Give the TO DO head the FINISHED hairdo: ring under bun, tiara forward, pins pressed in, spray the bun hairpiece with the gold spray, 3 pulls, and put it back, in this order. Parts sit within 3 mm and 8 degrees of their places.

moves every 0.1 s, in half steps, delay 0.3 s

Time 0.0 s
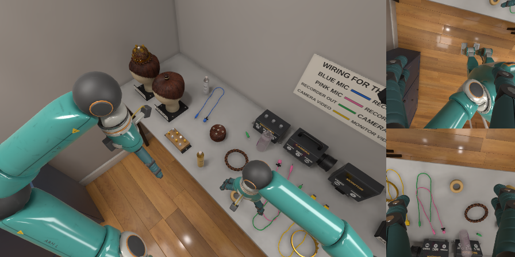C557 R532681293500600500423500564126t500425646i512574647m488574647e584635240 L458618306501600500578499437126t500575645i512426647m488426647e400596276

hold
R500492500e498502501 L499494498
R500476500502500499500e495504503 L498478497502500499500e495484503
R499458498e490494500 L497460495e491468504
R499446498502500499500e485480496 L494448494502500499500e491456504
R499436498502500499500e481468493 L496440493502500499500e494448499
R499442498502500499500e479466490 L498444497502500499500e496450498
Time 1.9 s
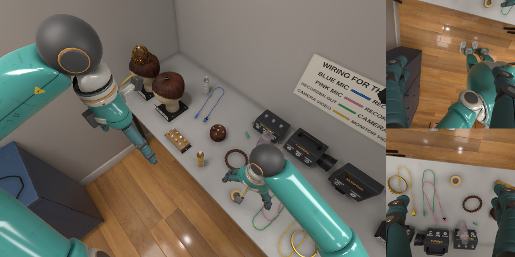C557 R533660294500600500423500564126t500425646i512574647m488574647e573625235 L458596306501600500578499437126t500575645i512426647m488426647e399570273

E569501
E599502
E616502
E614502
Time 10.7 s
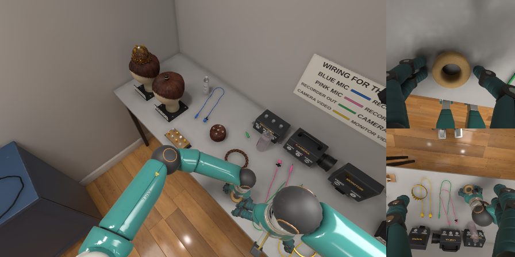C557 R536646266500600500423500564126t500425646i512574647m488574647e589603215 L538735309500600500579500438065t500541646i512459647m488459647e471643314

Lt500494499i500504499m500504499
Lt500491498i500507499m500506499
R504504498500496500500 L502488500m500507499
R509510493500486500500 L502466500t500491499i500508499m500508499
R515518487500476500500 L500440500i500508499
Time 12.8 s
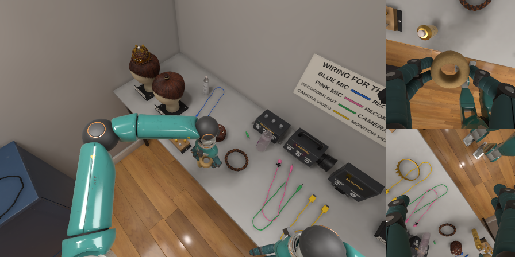C557 R551667253500600500402500481126t500425646i512574647m488574647e603621200 L501685334501600499579499439051t500535645i512467646m488467646e428614320

hold
hold
L500502500 B501501499
B505505498
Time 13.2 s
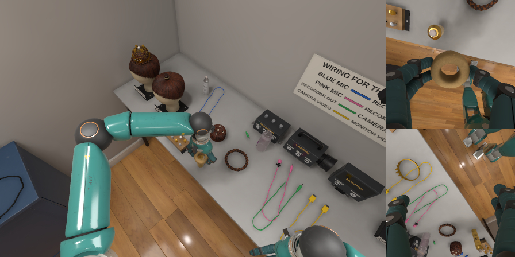C557 R551667253500600500402500482126t500425646i512574647m488574647e603620200 L499684335500600499579499439051t500535645i512467646m488467646e427613319

B510511495
B515517493
B520522491
B524526489
B527530486
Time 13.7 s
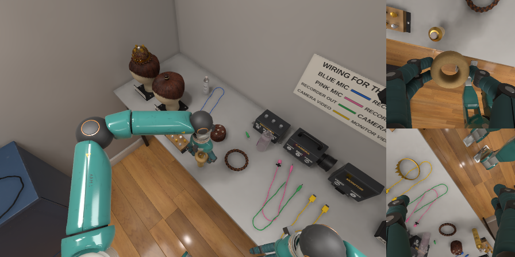C557 R551667256500600500401500483126t500425646i512574647m488574647e602620204 L500684338500600500578500438051t500535645i512467646m488467646e428613326

B530533485
B532535485
B533535484
B533535484
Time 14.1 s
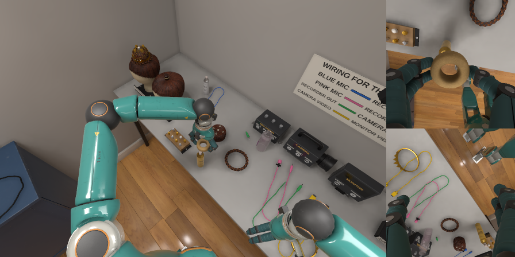C557 R551667269500600500401500486126t500425646i512574647m488574647e600620216 L503684353500600500576500435051t500535645i512467646m488467646e430613344

B532535484
B530534485
B528531486
B525527488
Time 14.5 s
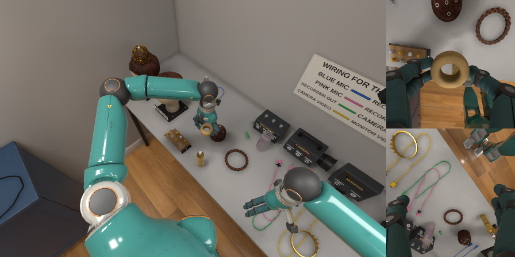C557 R552667287500600500400500491126t500425646i512574647m488574647e598620231 L507685373500600499573500432051t500535645i512467646m488467646e435613367

B521523490
B517519492
B512513494
B507508496
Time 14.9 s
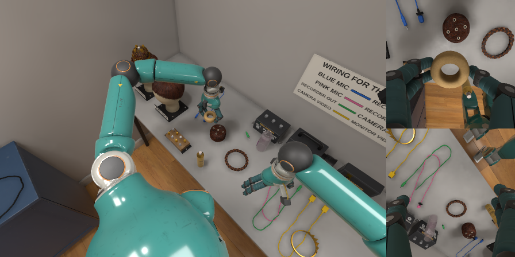C557 R553667301500600500400500495126t500425646i512574647m488574647e597620242 L512685389500600499570499429051t500535645i512467646m488467646e439613385

hold
hold
hold
hold
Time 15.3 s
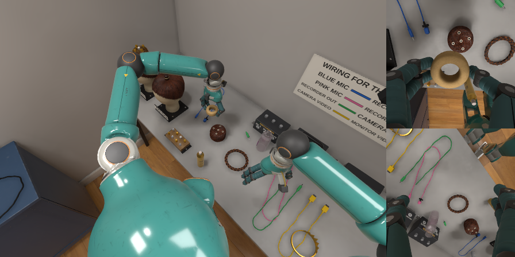C557 R553667307500600500400500497126t500425646i512574647m488574647e597620246 L514685396500600499569499428051t500535645i512467646m488467646e440613391

hold
R513510487 L483492517
R527520471 L462480532500498500500
R542530456 L440470549500496500500
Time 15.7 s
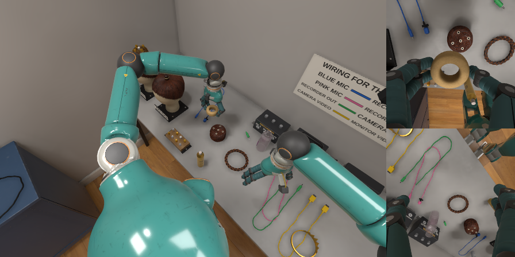C557 R553667306500600500400500497126t500425646i512574647m488574647e597620246 L514685395500600499569500428051t500535645i512467646m488467646e440613390

R551536447 L429466560500494500500
R557542441 L423464566500494500500
R559542439 L421462566500494500500
R557542439 L421460566
